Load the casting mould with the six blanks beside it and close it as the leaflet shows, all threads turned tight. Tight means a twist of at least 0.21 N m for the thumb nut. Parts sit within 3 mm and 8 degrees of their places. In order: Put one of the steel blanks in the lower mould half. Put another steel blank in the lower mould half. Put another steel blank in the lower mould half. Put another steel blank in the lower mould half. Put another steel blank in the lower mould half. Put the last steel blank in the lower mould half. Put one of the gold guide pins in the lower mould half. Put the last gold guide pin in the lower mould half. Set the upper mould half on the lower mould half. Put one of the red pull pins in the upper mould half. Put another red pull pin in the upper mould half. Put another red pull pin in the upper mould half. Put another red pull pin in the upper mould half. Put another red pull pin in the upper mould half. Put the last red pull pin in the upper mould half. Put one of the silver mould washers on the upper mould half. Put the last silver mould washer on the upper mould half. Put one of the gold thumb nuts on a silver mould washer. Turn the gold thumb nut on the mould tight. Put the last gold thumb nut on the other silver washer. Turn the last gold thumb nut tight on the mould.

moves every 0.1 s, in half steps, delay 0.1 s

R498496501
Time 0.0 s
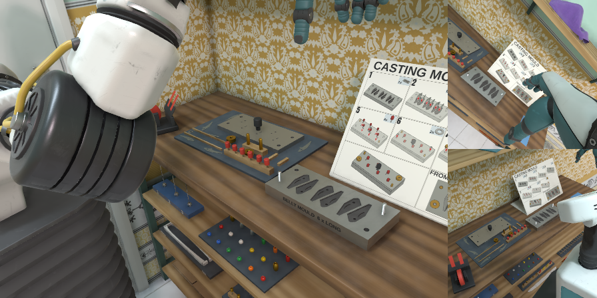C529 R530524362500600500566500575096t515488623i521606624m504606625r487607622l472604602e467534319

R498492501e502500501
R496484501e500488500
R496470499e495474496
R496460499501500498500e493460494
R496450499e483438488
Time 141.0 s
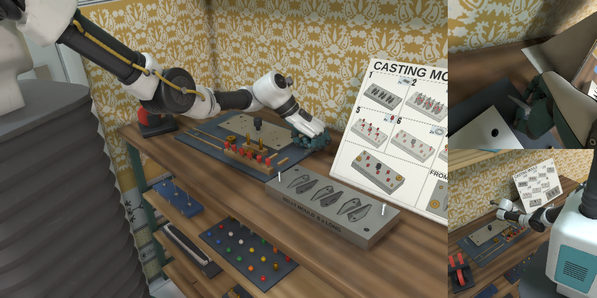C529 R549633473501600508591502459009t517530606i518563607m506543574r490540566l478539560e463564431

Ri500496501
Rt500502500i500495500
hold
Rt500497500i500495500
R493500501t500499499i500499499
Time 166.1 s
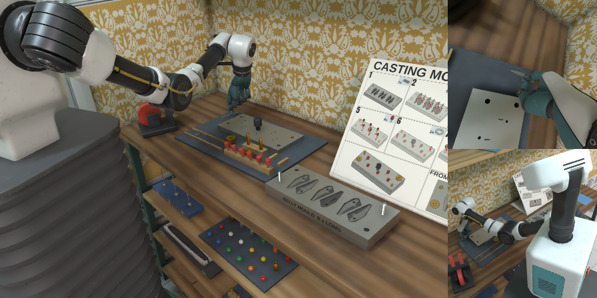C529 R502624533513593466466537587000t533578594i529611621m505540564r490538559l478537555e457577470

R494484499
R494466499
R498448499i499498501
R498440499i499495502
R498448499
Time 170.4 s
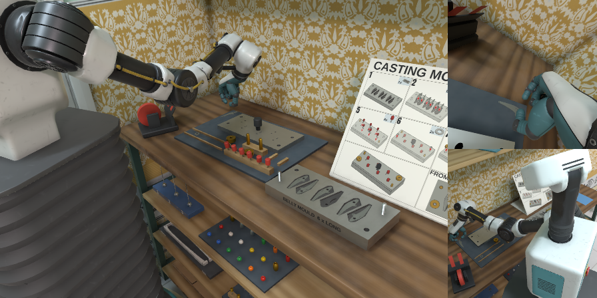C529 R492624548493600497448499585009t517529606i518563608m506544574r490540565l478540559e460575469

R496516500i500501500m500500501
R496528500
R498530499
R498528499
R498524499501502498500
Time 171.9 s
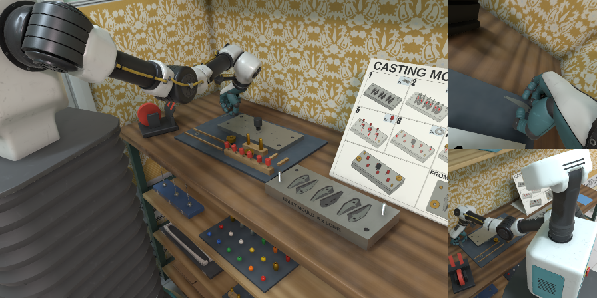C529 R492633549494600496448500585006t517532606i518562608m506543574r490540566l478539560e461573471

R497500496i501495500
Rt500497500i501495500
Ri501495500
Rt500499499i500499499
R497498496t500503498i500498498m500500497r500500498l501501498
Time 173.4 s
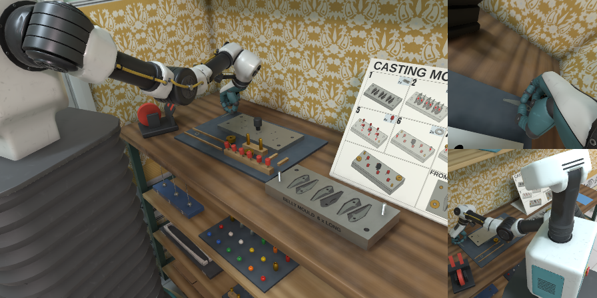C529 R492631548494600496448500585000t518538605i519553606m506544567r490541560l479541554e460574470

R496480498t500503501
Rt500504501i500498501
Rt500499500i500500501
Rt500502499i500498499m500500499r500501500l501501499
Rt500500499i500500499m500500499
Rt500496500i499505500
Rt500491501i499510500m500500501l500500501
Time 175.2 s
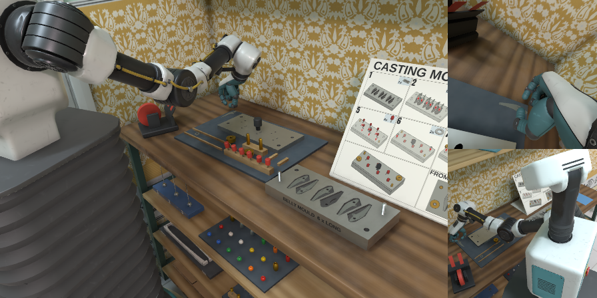C529 R492625549494600497448500585008t517530606i518564608m507543574r491541566l479539560e460575470

hold
R498496499
hold
R498498499
R495510497500498500500
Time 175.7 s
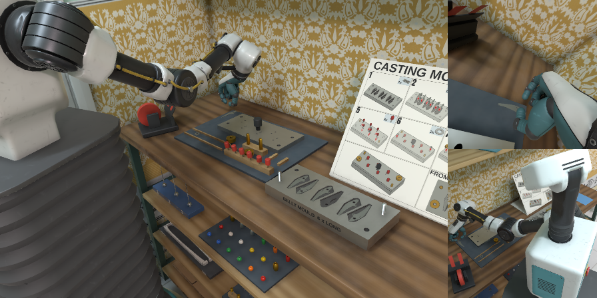C529 R492624549493600497448499585008t517530606i518564608m507543574r491541566l479539560e460575470

R492522498499496502500
R494528499
R496530500
R496528498
R496520498
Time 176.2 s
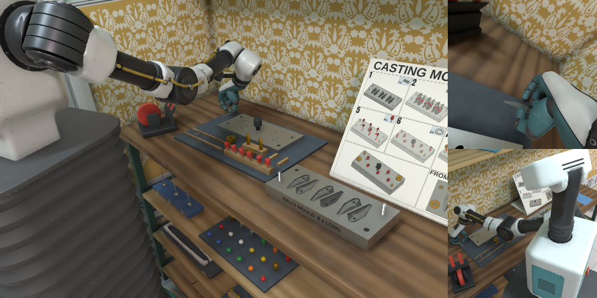C529 R491630548492600497446499584008t517530606i518564608m507543574r491541566l479539560e461574470

R498508499
hold
R496500498
hold
Rt500504500i500495500
hold
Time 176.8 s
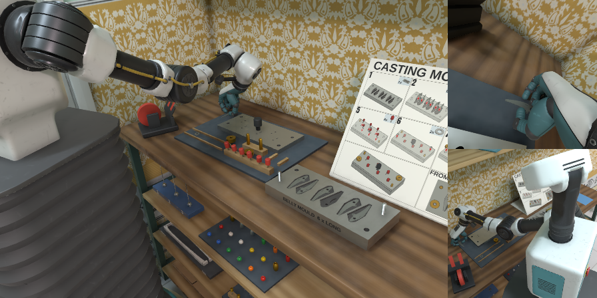C529 R491633549493600497446499584008t517530606i518564608m507543574r491541566l479539560e461573471

Rt500504500
Rt500503500i501495500
hold
Rt500502500i500495500
R497500496500498500500t500500499i500499499l500500499
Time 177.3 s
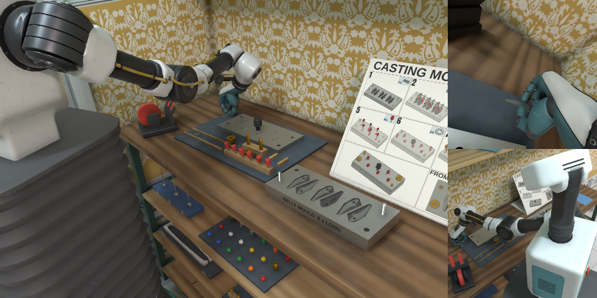C529 R491633549493600497446499584002t518534606i519558608m507543574r491541566l479539560e461573471

R497500496t500501498i500498498m500500497r499500498l500500497
R497500496500500500500r499500497
R497498496t500503499i500496499m500500497l501500497
Rm500500497r500500497
Rm500500497r500500497l500500498
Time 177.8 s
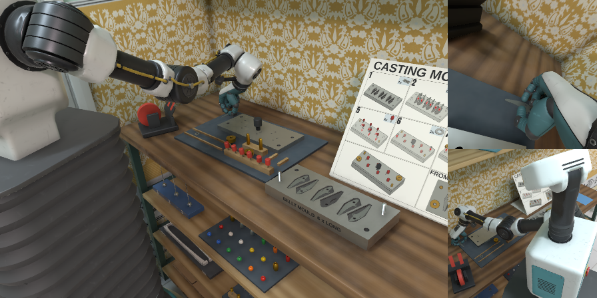C529 R491633549493600497446498584002t518534606i518558608m507544571r490541563l479539556e461573471

Rm500500497l500501498
R496496498
R497490496m500501498r500501498l500501499
R497482496
R498476499
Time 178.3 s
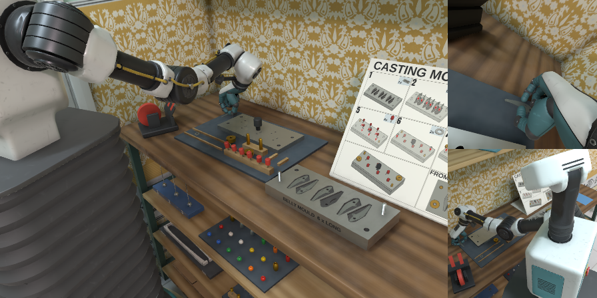C529 R491632548493600497446498584002t518534606i518558608m507544567r490541559l478541554e461573470

R496472498
R496472498
R496476498
hold
R498492499
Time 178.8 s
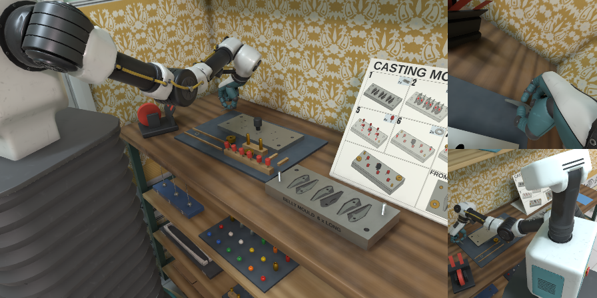C529 R491626548493600497446498584002t518534606i518558608m507545566r490541559l478541554e460575470

hold
hold
R496486498
R496474498
R496472500
R497476501
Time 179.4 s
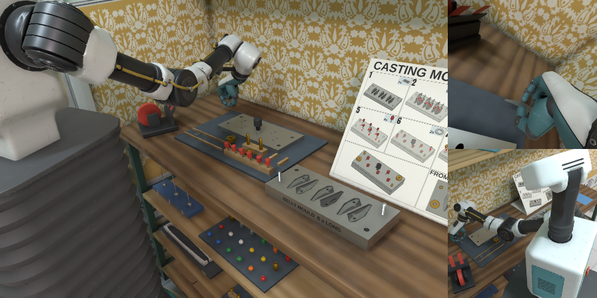C529 R491625548493600497446498584002t518534606i518558608m507545566r490541559l478541554e460575470

hold
hold
hold
B496501497
B485505489
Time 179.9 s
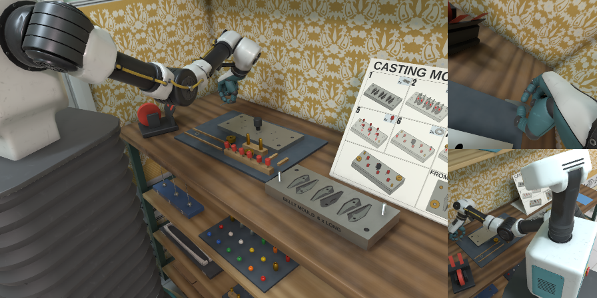C529 R491621548493600497446498584002t518534606i518558608m507545566r490541559l478541554e460574470

B471510478
B458514468
B450516462
B449517461
B456515466
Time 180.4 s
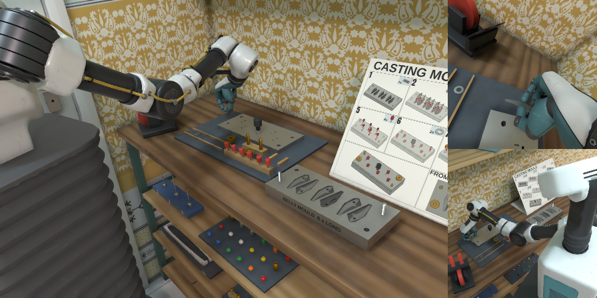C529 R487621527492600498454498589002t518534606i518558608m507545566r490541559l478541554e449576451

B466511474
B481506485
hold
hold
hold
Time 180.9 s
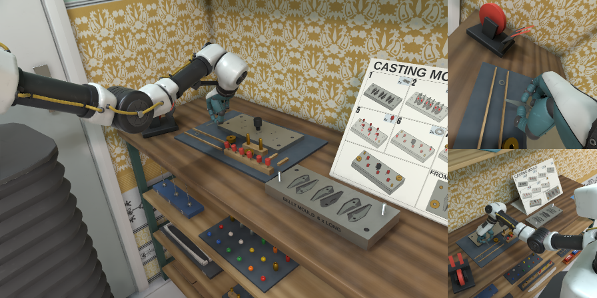C529 R482621507493600499461498592002t518534606i518558608m507545566r490541559l478541554e440574435

hold
hold
hold
R496494499
hold
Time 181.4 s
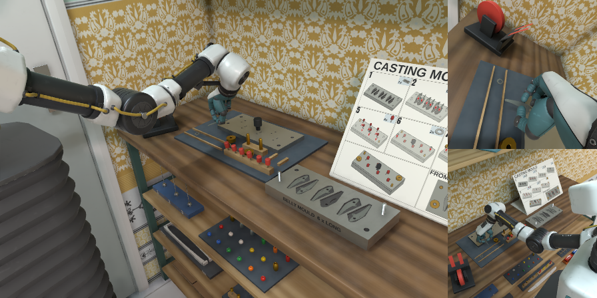C529 R483621508492600499461498592002t518534606i518558608m507545566r490541559l478541554e439575435

hold
hold
R501476490500506500500
R508460480498516499500
R521466460497532497500
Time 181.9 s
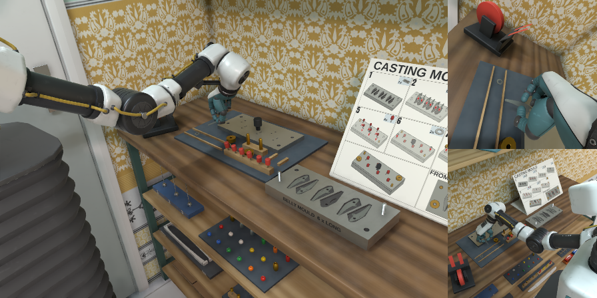C529 R483620507492600499463498593002t518534606i518558608m507545566r490541559l478541554e439575435

R532480445497546497500
R536490436496552499500
R539494433496554499500
R539498433496556499500
R539498433497556497500
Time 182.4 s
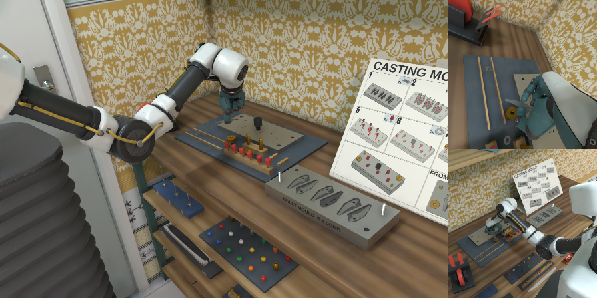C529 R491615495493600498497501600002t518534606i518558608m507545566r490541559l478541554e438587422

R539496435497556497500
R539496435497556497500
R539496435497554497500
R539498433497556497500
R539498433496556499500
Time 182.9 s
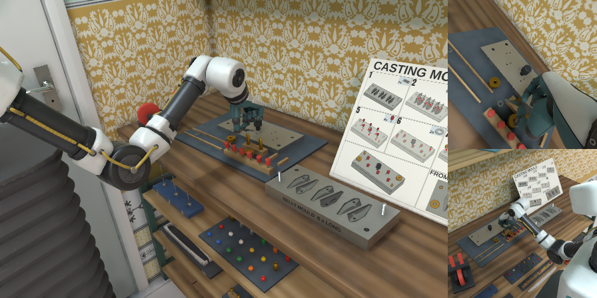C529 R504615475495600499553504585002t518534606i518558608m507545566r490541559l478541554e437595409

R539496433496556499500
R539496433497556497500
R539496433497556497500
R539498435497556497500
R541496435497556497500
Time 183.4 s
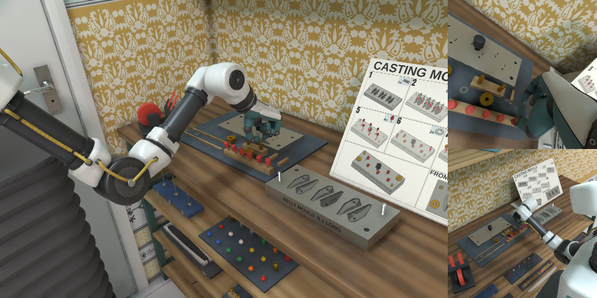C529 R514615458496600499586504551002t518534606i518558608m507545566r490541559l478541554e438597400

R539496435497556497500
R539496435499556498500
R539496435499554498500
R539496433497556497500
R539496433497556497500
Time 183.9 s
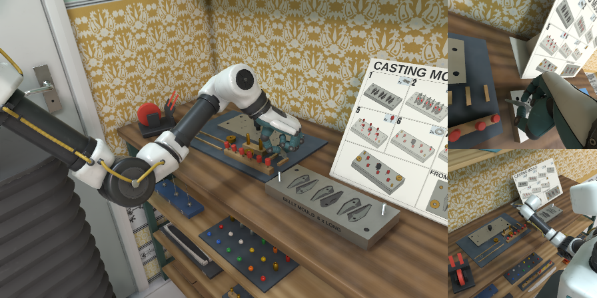C529 R527615438497600499600503496002t518534606i518558608m507545566r490541559l478541554e443595395

R539496433499556498500
R539496433499556496500
R539496435499556496500
R539496435499554498500
R538498436499554498500
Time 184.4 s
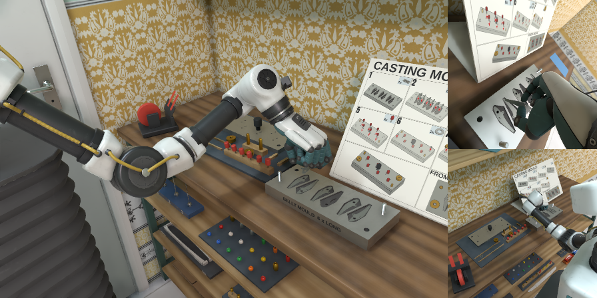C529 R539615420499600499584500446002t518534606i518558608m507545566r490541559l478541554e450588395

R535510440499550498500t500502499i501496497
R530524449501544498500
R518534468501526498500
R504534489499510498500
R496520499
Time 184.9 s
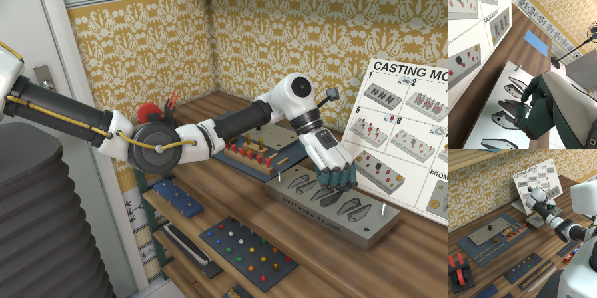C529 R548621406500600499555499417003t518533607i519557607m507545566r490541559l478541554e458579398

hold
hold
hold
hold
R496506499
R496514499502502501500
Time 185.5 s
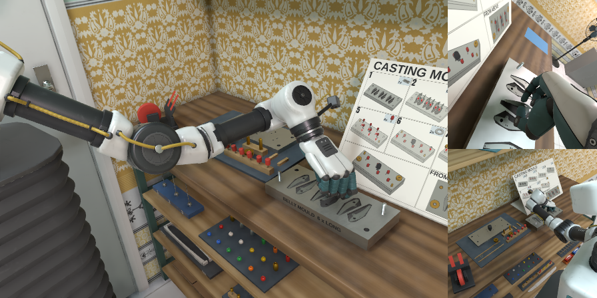C529 R548624405501600498554498416003t518533607i519557607m507545566r490541559l478541554e457580399

R496514501
R498510501
hold
hold
Ri501497499
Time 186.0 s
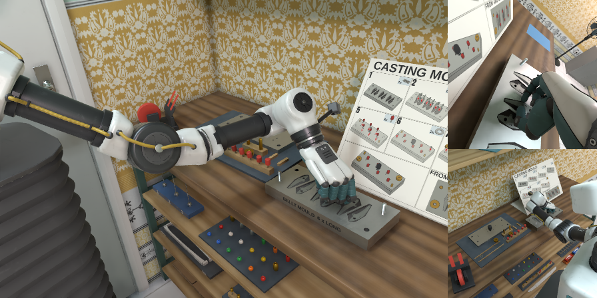C529 R548628406500600499554499416003t518533607i519557607m507545566r490541559l478541554e457580400

hold
Ri500498500
Rt500501500i500499500
Rt500499500i499501500
Rt500496501i499503499
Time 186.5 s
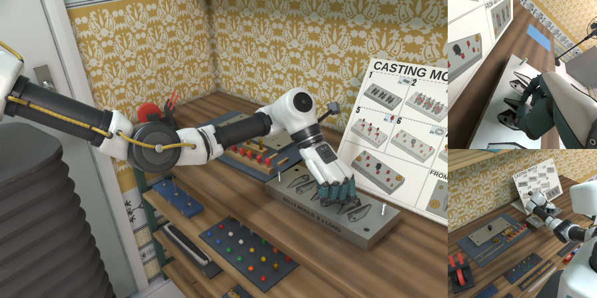C529 R548628406500600499554499416003t518533607i519557608m507545566r490541559l478541554e457580400

Rt500495501i499505500
Ri500504500
Rt500497500
hold
hold
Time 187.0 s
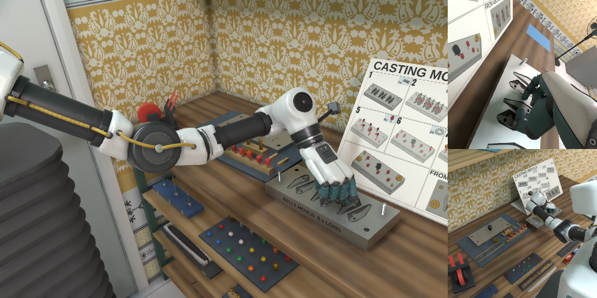C529 R548628405500600499554499416010t518529607i518562607m507545566r490541559l478541554e457580400

hold
R496474499
R496452499t500498500
R498444499t500501500i499501500m500499503r500500502l500500502
R498454499t500502500m500499505l501499504
R496470499m500500505
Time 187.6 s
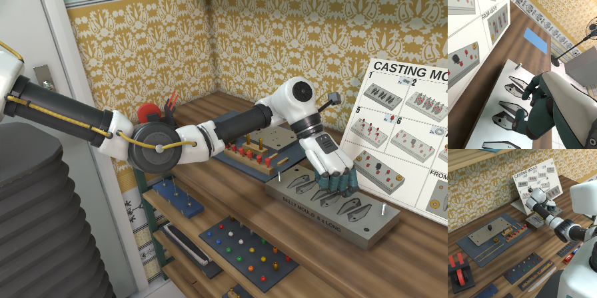C529 R548621406500600499554499416011t518528607i518562607m507544567r490541559l478541554e458579399

Rm499500504r500500502l501499503
Ri500501500m499500503l500500502
R498496499r500500502
Ri500501501m500500501r500500502l500500501
Rt500497504i500503505m500500505
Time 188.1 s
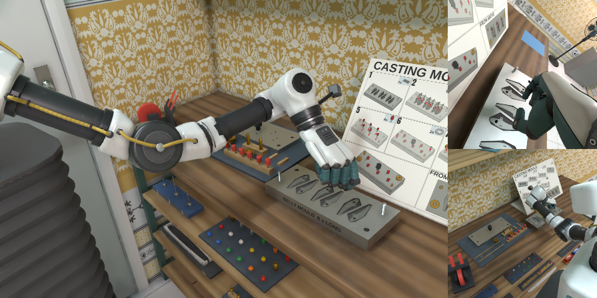C529 R548617405500600499554499416009t518530607i518564607m506543574r490541563l478540559e458579398

Rt500486514i499516515m499505523r500499501
Rt501475517i501530516m498528543r500499501
Rt499466511i503532509m499552542r500499501
Rt499472503i503522501m501551525r500500501
Rt497484499i505508500m502535507r500500501
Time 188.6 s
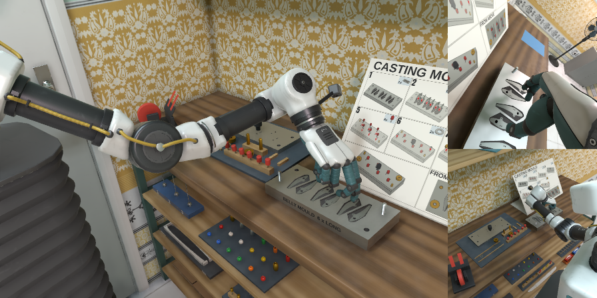C529 R548617405500600499554499416077t517498625i519599625m504581623r490540565l478540559e459579398

Ri504504500m502517501
Ri503502500
hold
R495496503500498500500t500510501i500494500m500494499
R486494519500492500500t500516501i500486501m500488499
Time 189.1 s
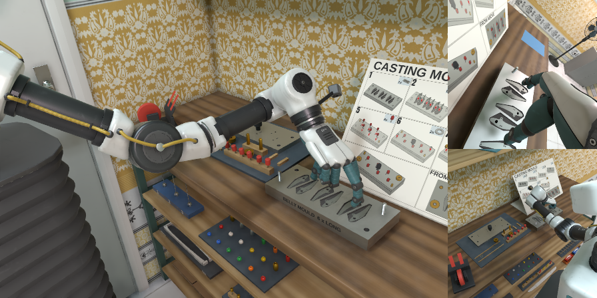C529 R548617406500600499554499416096t515489623i524605625m507606626r490540566l478540559e458579398

R476490539500482500500t500514501i500486501m500488500
R464486562500470500500t500512500i500488500m500487500
R455484580500460500500t500513500i500489500m500487500
R449484591501456498500t500513500i500489500m500488500
R449484593501454498500t500511500i500488500m500488500
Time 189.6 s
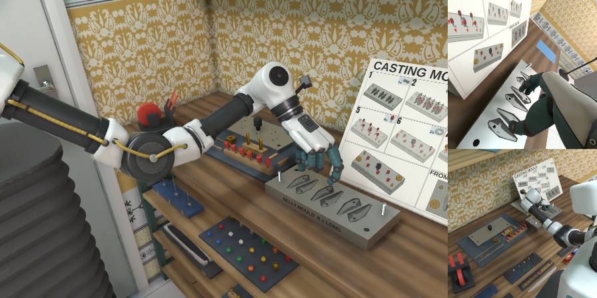C529 R540615421500600499573499432057t515512625i524583626m507585625r490540566l478540559e453585400

R449484593499454498500t500510500i500488500m500488500
R451484592501456498500t500509500i500487500m500488500
R449484591500456500500t500509500i500492500m500488500
R449484591500454500500t500503500i500494500m500495500
R448484595501454498500t500504500m500495500
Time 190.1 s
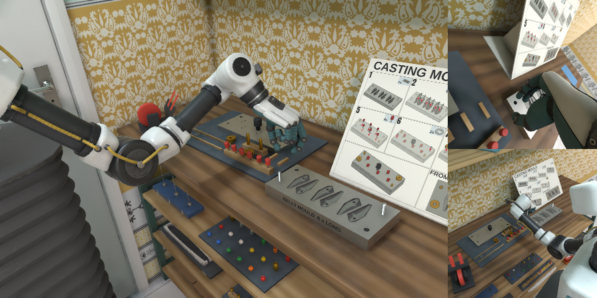C529 R528612444502600499593498464027t515526625i524567626m507568625r490540566l478540559e442591409

R451484592501456498500t500503499i500497499m500499499
R452484590501456498500t500506498i500496499m500497499r500501498l501500498
R455488578500460500500t500502500i500499500m500499500r500501500l500499500
R469504553500474500500t500504500i500498500m500498500r500500499l500500499
R484518526501488498500t500503500r500500497l500500498
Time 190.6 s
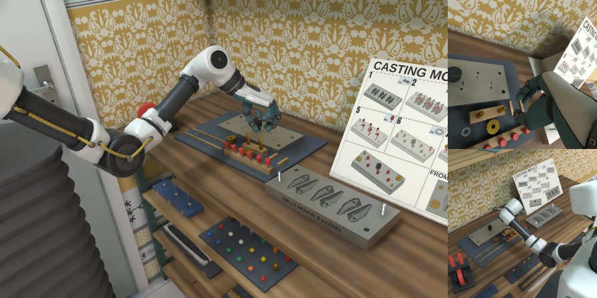C529 R514609470503600500600497508016t515531624i524562625m506563625r490541565l479539559e431592421

R494516506t500499500i500502500m500500501r500500501l500500501
hold
R498496499500500500500
Rr500500501
R498500501
R498518499502500501500
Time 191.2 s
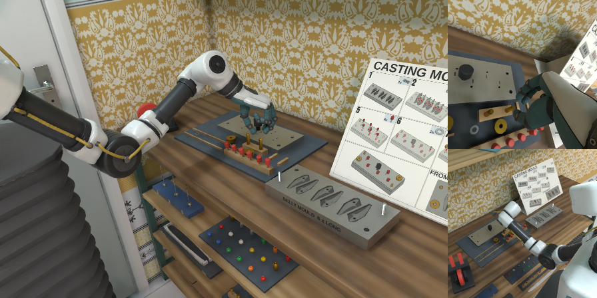C529 R514612471504600500599496511017t515531624i524564625m507563626r490541566l478539560e429593422

R496534499
R497540497
R498534499
R498520499
hold
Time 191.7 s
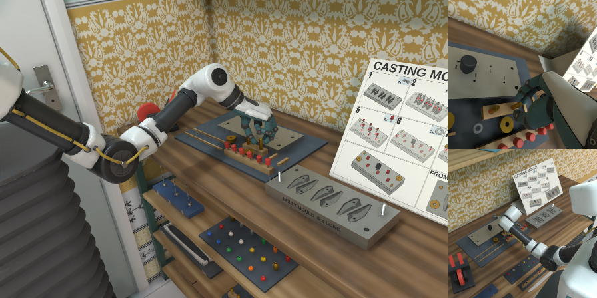C529 R513620471503600500599497511018t515531624i524564625m507563626r490541566l478539560e428595419

hold
Rt500504500i500496500m500494499
hold
Ri500495500m500494500
Rt500503500i500495500m500496500
Rt500503500i500495500m500495500
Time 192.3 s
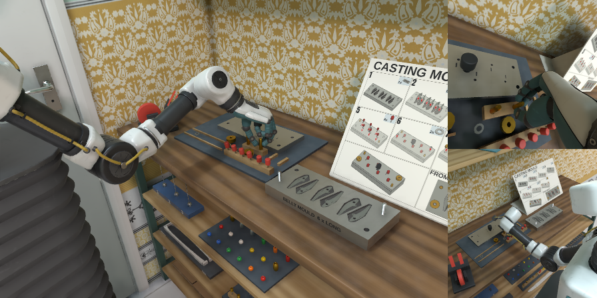C529 R513621471503600501599497511009t515534624i524560625m507557625r490541566l478539560e428595419

Rt500503500i500495500m500495500
Ri500495500m500496500
Ri499499499m500499499
Rt500506498i499498498m499499498r500500497l501500498
Ri499499499
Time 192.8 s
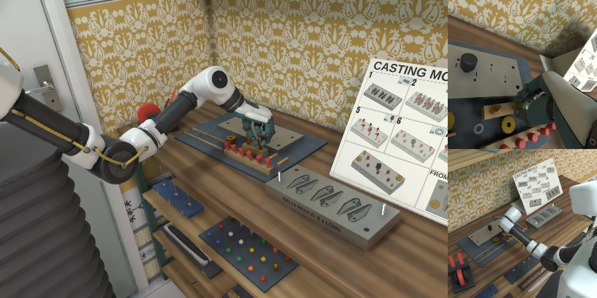C529 R514621471503600501599497511003t515536625i524554626m507553626r490541566l478539560e428595419

Rt501507498i499496499m500497499r500500497l501500497
Rt501504499r500500497
Rm500498500l500501498
R498494499r500501498
R498478499l500501499
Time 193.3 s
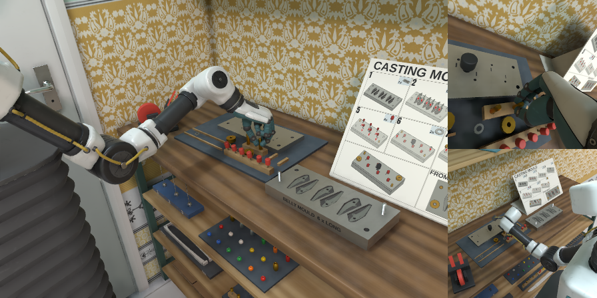C529 R513621471503600501599497511002t515537624i524555626m506552625r490540562l479539556e428595419

R499460498
R505448485500504500500
R512450466500512500500
R527466439500522500500
R538486416499530502500
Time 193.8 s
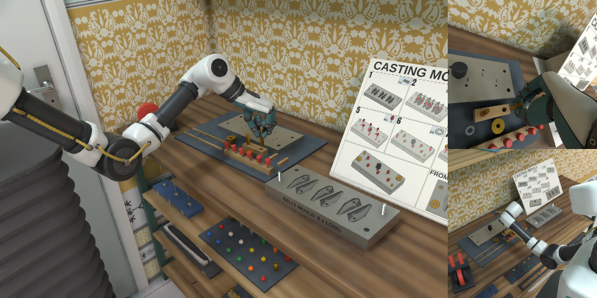C529 R515612468503600501600496507002t515537624i524555626m506552625r490541561l479540555e431594419

R544494403499534502500
R545494401500534500500
R542494402500534500500
R544494403500536500500
R544494405498534499500
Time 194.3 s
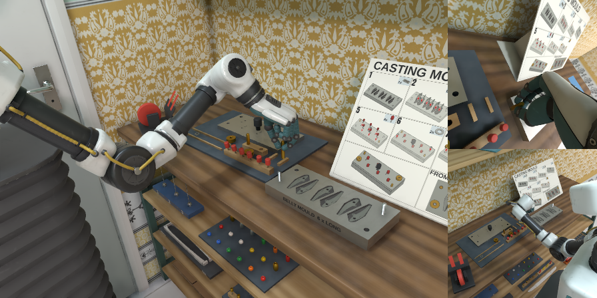C529 R527611443502600500597498477002t515537624i524555626m506552625r490541561l479540555e441593405

R544494403498534499500
R542494402501534498500
R545494401501534498500
R544494403498534499500
R544494405498536499500
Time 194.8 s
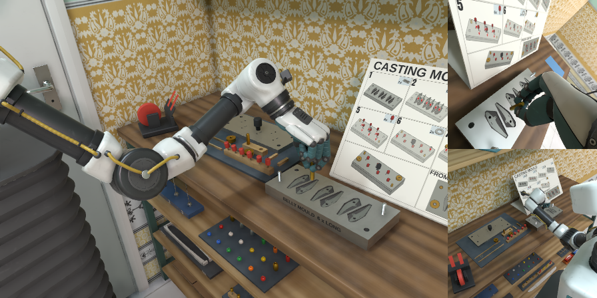C529 R540611416503600499585497447002t515537624i524555626m506552625r490541561l479540555e451588390

R544494403501536498500
R542494404501534498500
R541492408498532499500
R536496415498530499500t499505499
R524508442501520498500l500500499
